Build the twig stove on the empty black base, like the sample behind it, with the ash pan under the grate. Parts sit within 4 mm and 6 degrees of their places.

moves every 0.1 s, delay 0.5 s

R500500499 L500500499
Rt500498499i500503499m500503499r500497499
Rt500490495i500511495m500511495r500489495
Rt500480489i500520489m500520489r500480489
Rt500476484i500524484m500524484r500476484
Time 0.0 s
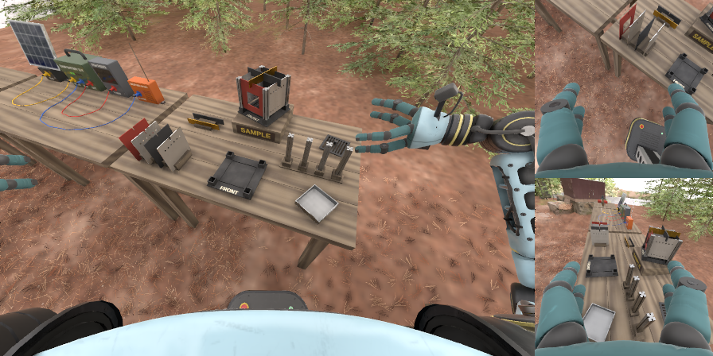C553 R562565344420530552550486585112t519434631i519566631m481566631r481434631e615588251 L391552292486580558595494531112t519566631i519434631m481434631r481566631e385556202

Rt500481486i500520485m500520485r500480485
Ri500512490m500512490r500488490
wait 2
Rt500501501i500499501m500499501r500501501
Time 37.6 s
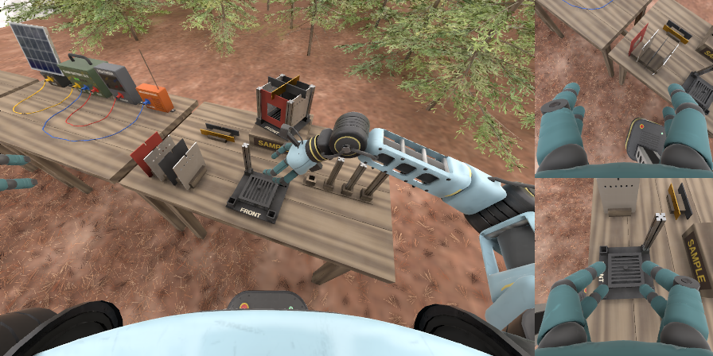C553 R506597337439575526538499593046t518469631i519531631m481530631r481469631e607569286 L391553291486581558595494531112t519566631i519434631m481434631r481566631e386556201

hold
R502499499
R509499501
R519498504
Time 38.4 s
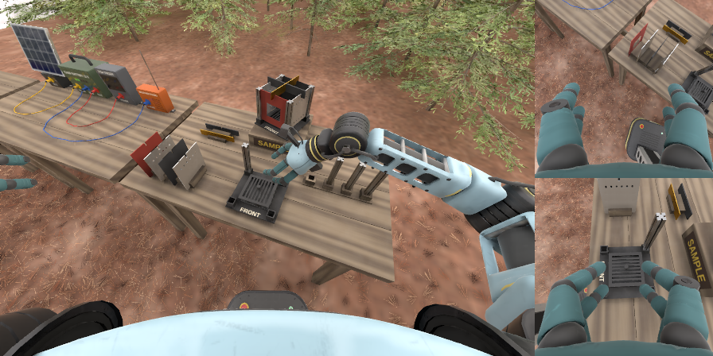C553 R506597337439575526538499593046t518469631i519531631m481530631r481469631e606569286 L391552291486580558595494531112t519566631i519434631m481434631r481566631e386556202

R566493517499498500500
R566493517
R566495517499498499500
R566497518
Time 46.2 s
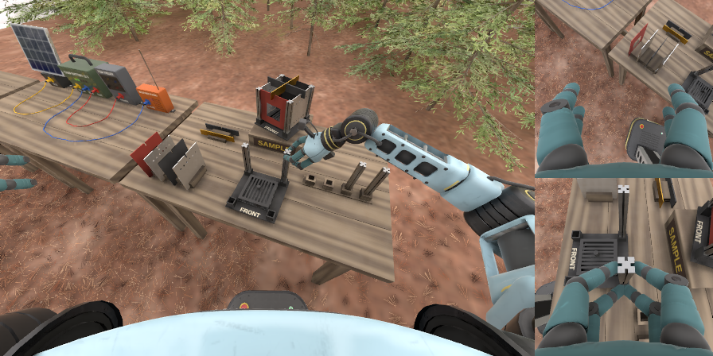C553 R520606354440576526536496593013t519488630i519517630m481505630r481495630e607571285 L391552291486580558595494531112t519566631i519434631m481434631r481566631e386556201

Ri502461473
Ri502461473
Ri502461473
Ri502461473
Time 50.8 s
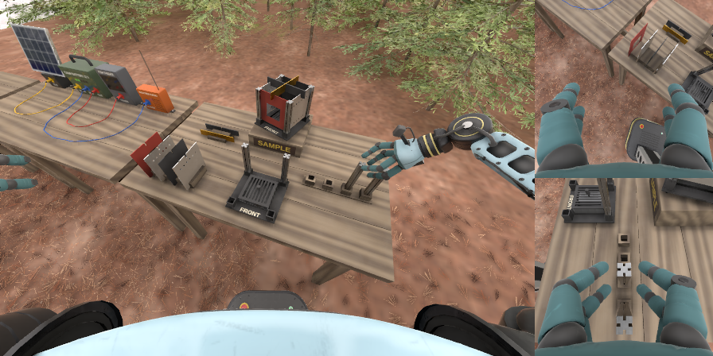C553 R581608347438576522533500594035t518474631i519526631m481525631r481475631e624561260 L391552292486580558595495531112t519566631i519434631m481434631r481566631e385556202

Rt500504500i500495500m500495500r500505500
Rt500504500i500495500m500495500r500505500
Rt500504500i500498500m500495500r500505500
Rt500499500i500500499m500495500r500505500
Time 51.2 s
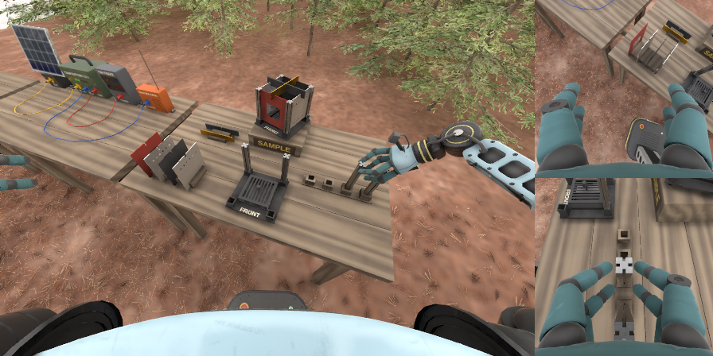C553 R581611347438576522533500594026t518478631i519521631m481520631r481480631e624562260 L391552292486580558595495531112t519566631i519434631m481434631r481566631e385556202

Ri500500499m500495500r500505500
Rm500495500r500505500
Rm500495500r500505500
Rm500499500r500501500
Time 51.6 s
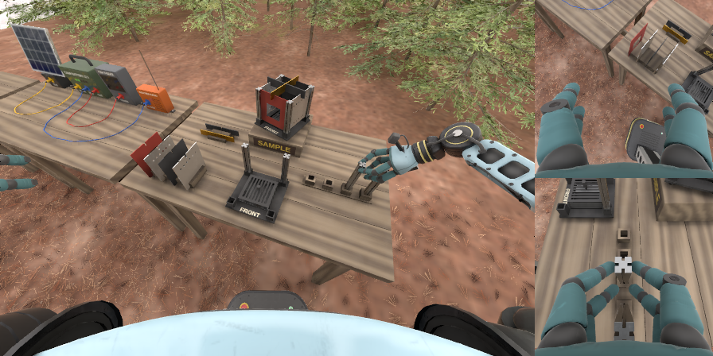C553 R581612348438576522533500594017t518483631i519516632m481513631r481486631e624562260 L391552292486580558595495531112t519566631i519434631m481434631r481566631e385556202

Rt500511496i500484494m500485492r500515492
Rt500521491i500469484m500472481r500528481
Rt500527485i500461474m500464471r500536471
Rt500525487i500463475r500535473
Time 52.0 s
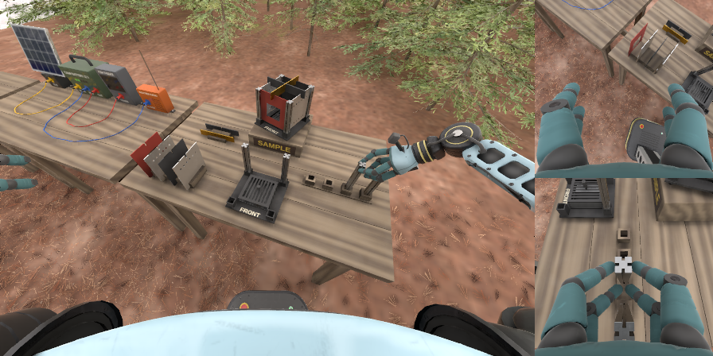C553 R581612347438576522533500594019t518482631i519517631m481509631r481491631e624562260 L391552292486580558595495531112t519566631i519434631m481434631r481566631e385556202

Ri500463475m500466473r500534473
hold
R500493499
R500484499
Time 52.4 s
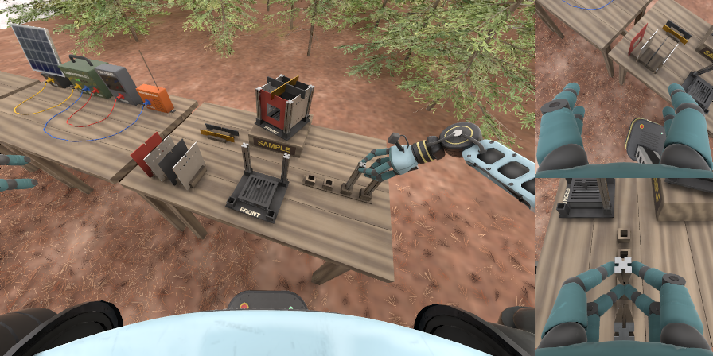C553 R581612347438576522533500594013t518485630i519514630m481505630r481495630e624562260 L391552292486580558595495531112t519566631i519434631m481434631r481566631e385556202

R499471499
R497460498
R487454497
R470456494
R453464492
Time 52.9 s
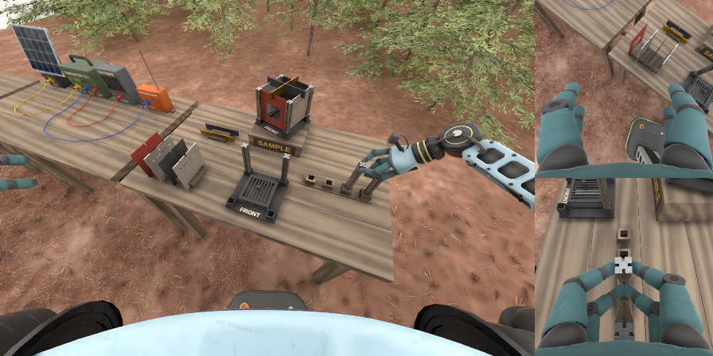C553 R581611347439576522533500594013t518485629i519514630m481505630r481495630e624562260 L391552292486580558595495531112t519566631i519434631m481434631r481566631e385556201

R439473490500500501500
R431480489e495500515
R428485489
R427489488
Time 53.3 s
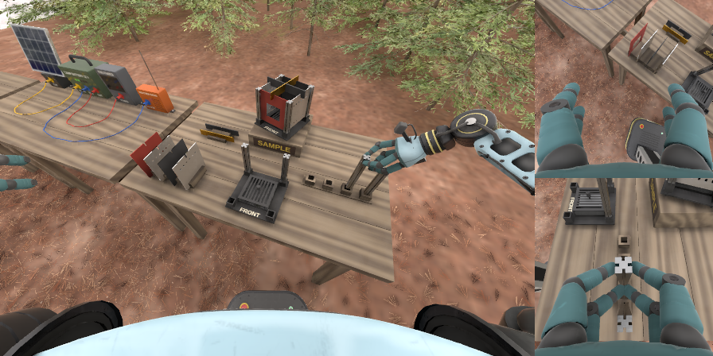C553 R580602347439576522533500594013t518485629i519514630m481505630r481495630e624560259 L391552291486580558595495531112t519566631i519434631m481434631r481566631e385556201

R426492488
R426493488
R426495488
R425496488
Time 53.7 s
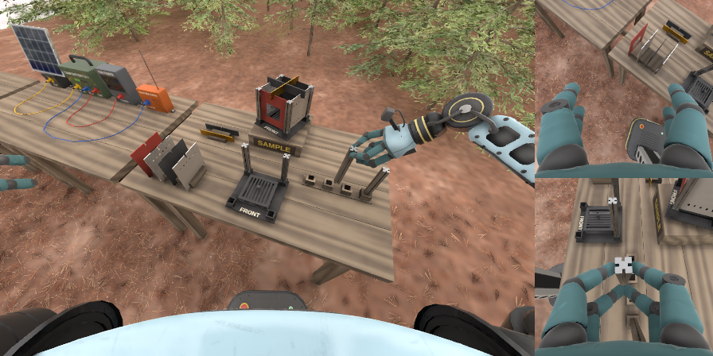C553 R560591345439576522534500594013t518485629i519514630m481505630r481495630e623559264 L391552292486580558595495531112t519566631i519434631m481434631r481566631e385556202

R425497488
R426498488
R426500487
R426502487
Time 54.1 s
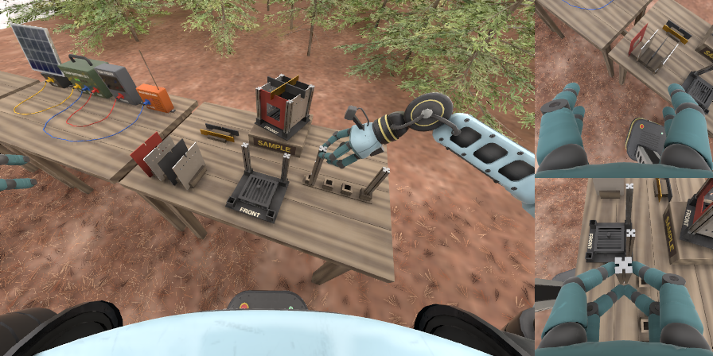C553 R537589341439576522534500594013t518485629i519514630m481505630r481495630e618562274 L391552291486580558595495531112t519566631i519434631m481434631r481566631e385556202

R426503488i500462474
R427506488
R428511488
R436517489501500500500
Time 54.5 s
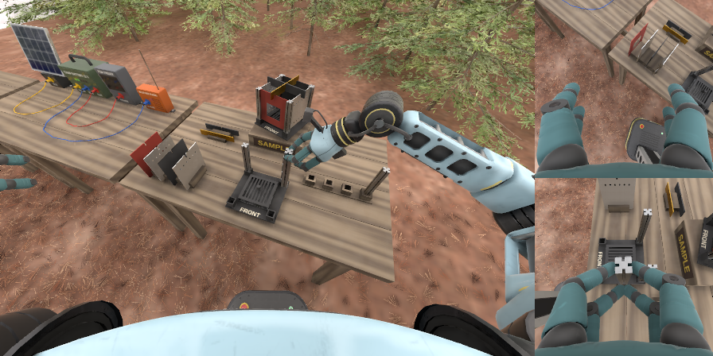C553 R516589339439576522534500594013t518485629i519514630m481505630r481495630e610565284 L391552291486580558595495531112t519566631i519434631m481434631r481566631e385556201

R449525491
R467526493
R483523496
R494515498
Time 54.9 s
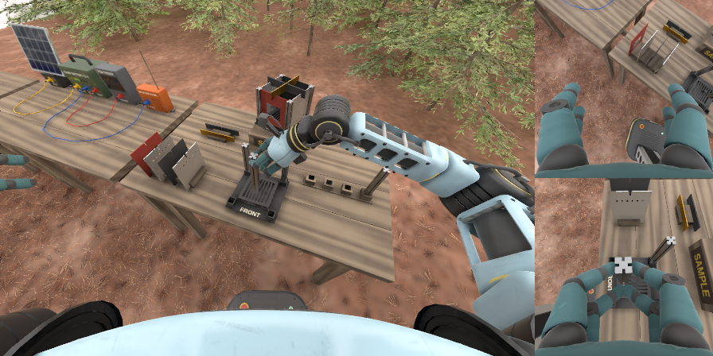C553 R492590335439576522534500594013t518485629i519514630m481505630r481495630e595567296 L391552291486580558595495531112t519566631i519434631m481434631r481566631e386556201

R499509499
R501503498
hold
hold
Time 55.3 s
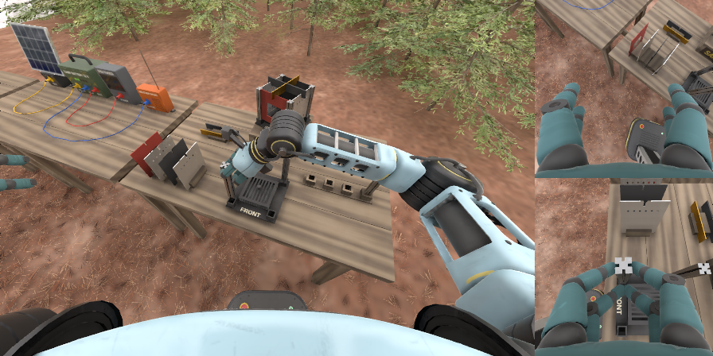C553 R473598332439576522534500594013t518485629i519514630m481505630r481495630e580571302 L391552291486580558595494531112t519566631i519434631m481434631r481566631e386556201

hold
hold
hold
hold
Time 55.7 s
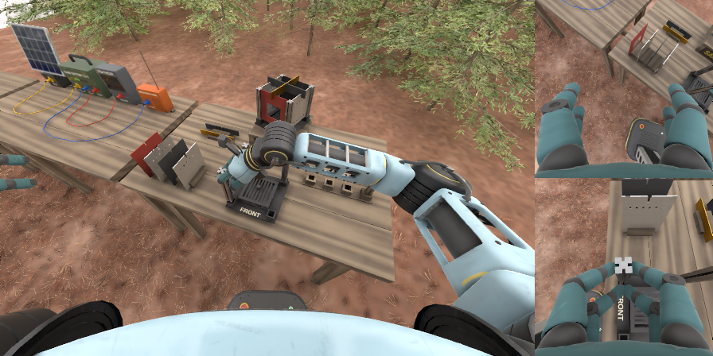C553 R472601332439576522534500594013t518485629i519514630m481505630r481495630e579572302 L391552291486580558595495531112t519566631i519434631m481434631r481566631e386556201

R502498499
hold
hold
R502500499500503501500
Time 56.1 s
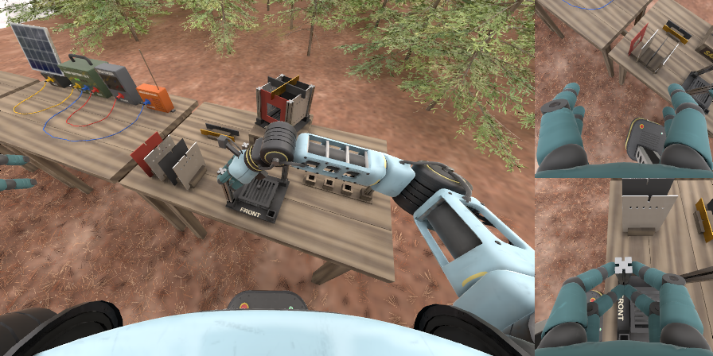C553 R472601332439576522534500594013t518485629i519514630m481505630r481495630e579572302 L391552291486580558595494531112t519566631i519434631m481434631r481566631e386556201

R502502499501505501500
R502505499
R501507498
R501509498500501500500t501523488i499462473
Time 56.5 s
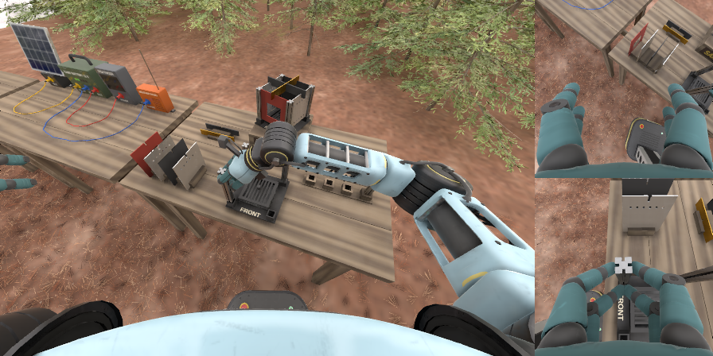C553 R472601332439576522534500594013t518485629i519514630m481505630r481495630e579572302 L391552291486580558595494531112t519566631i519434631m481434631r481566631e386556201

R501510499
R502511499
R502512499
R502512498
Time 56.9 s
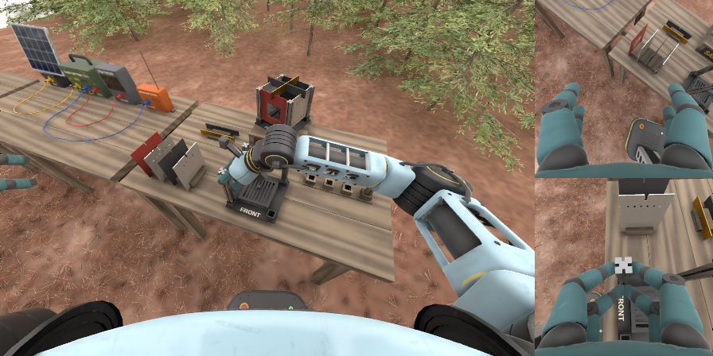C553 R473602332439575525537499593013t518485629i519514630m481505630r481495630e580573301 L391552291486580558595494531112t519566631i519434631m481434631r481566631e386556201

R501510499
R501506499
hold
R501500498
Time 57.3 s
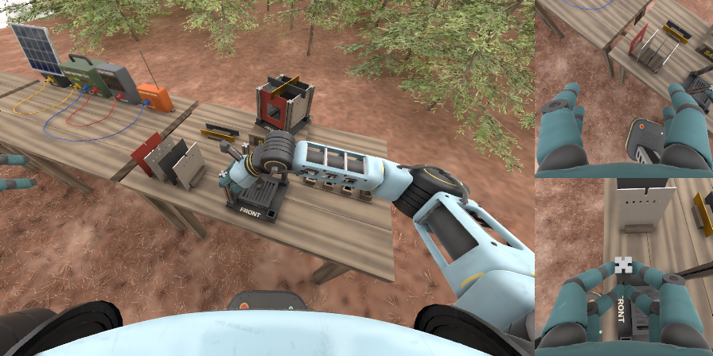C553 R473606332440576525538499593013t519485629i519514630m481505630r481495630e580575301 L391552291486580558595494531112t519566631i519434631m481434631r481566631e386556201

hold
hold
hold
R501499499t500518492i500469481m500473481r500527481
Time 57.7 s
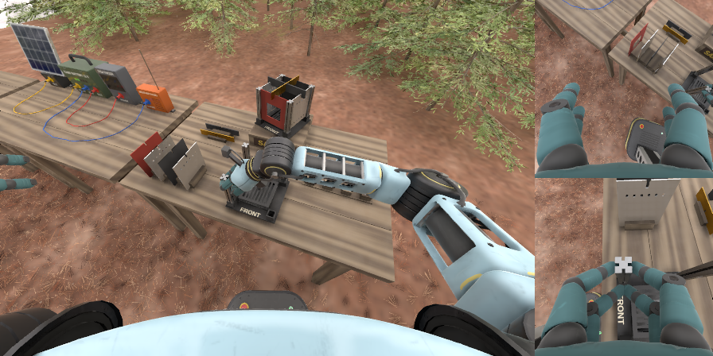C553 R473609332440576525538499593013t519485629i519514630m481505630r481495630e580576300 L391552291486580558595494531112t519566631i519434631m481434631r481566631e386556201

R501497499t500506498i500489495m500490495r500510495
R501490499t500499500i500501500m500501500r500499500
R502481499t500497500i500503500m500503500r500497500
R504469501500501500500t500495500i500505500m500505500r500495500
R509462504500503500500t500482501i500517500m500522501r500478501
R521462513500508500500t500486501i500514500m500522501r500478501
R535467521500514500500t500492500i500510500
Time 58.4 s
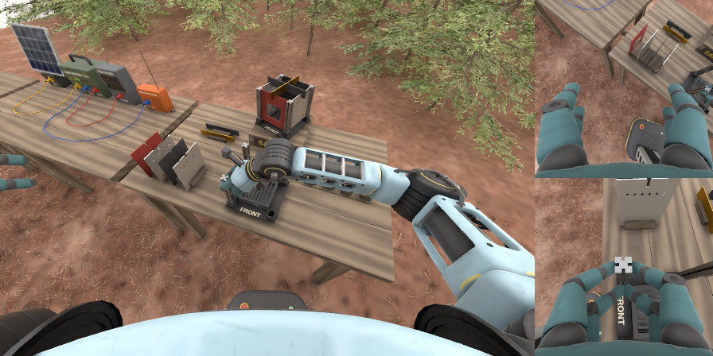C553 R473609332440576525538499593014t519484630i519515630m481505630r481495630e580576300 L391552291486580558595494531112t519566631i519434631m481434631r481566631e386556201

R548475527500520500500t500499500m500509500r500491500
R557481530500523500500
R561487528500524500500m500502500
R563490526500525500500
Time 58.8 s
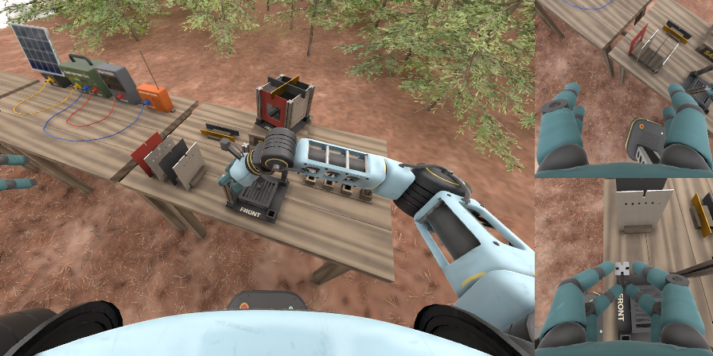C553 R474600333440576526539499592036t519473631i519525631m481517631r481483631e581572302 L391552291486580558595494531112t519566631i519434631m481434631r481566631e386556202

R564493522500525500500r500499500
R564494519501525500500
R565496516500525500500
R566497513500525500500
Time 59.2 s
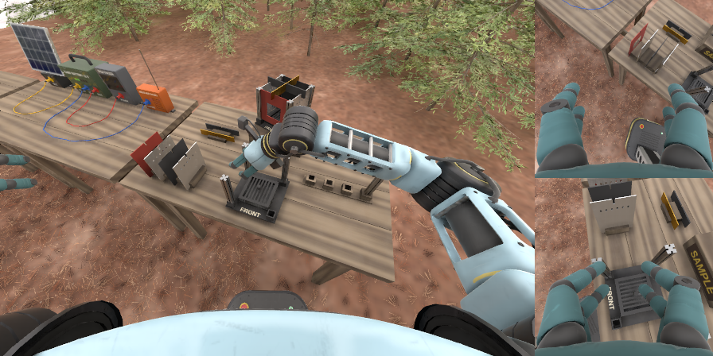C553 R486593341446576536555500584046t519469631i519531631m481530631r481470631e588569300 L391552291486580558595494531112t519566631i519434631m481434631r481566631e386556202

R566498508500525500500
R567499505500525499500
R567499501500525499500
R568500498500525499500
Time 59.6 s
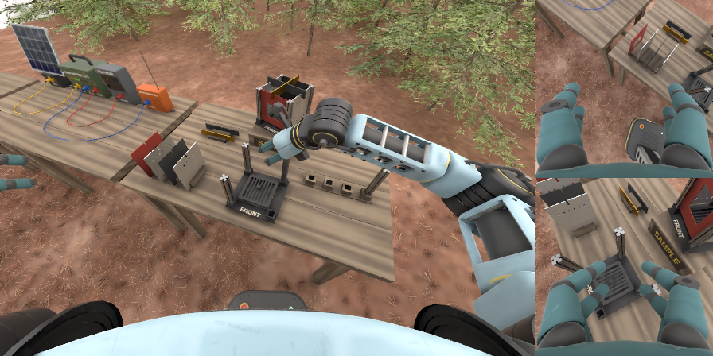C553 R509590350459575551578500563046t519469631i519531631m481531631r481469631e602566292 L391552291486580558595494531112t519566631i519434631m481434631r481566631e386556201

R569501494500525500500
R569502491500525500500
R569503487500525500500
R569504484500525499500
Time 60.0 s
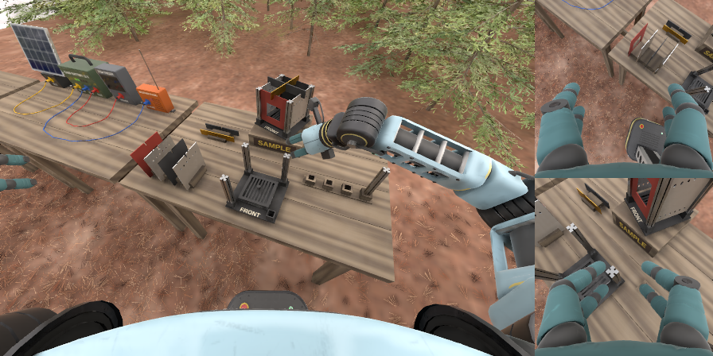C553 R528589353472575559590500543046t519469631i519531631m481531631r481469631e609565285 L391552291486580558595494531112t519566631i519434631m481434631r481566631e385556202

R568506481500524499500
R567507478500524499500
R565511476500523500500
R562515475500522500500
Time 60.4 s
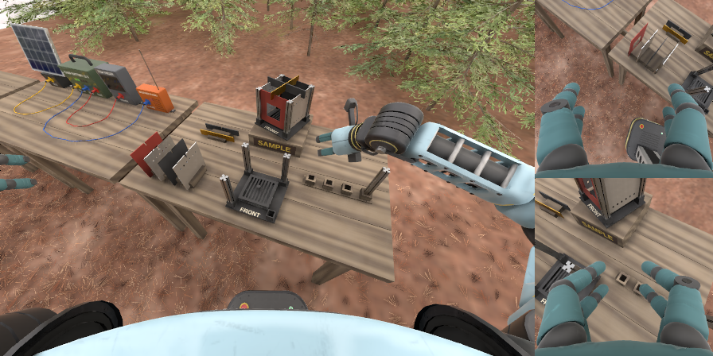C553 R552590352491575565599500513046t519469631i519531631m481531631r481469631e620561271 L391552291486580558595494531112t519566631i519434631m481434631r481566631e385556202

R551521478500517500500
R538525483499513499500
R522523489
R510518494
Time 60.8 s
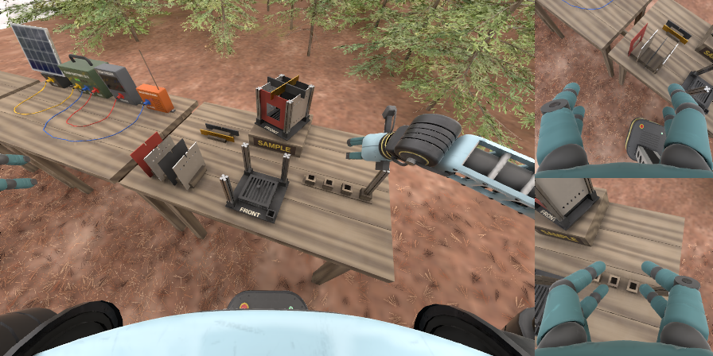C553 R575592346509575565599500487046t519469631i519531631m481531631r481469631e626555256 L391552292486580558595494531112t519566631i519434631m481434631r481566631e385556202

R503511498500501500500
hold
hold
hold
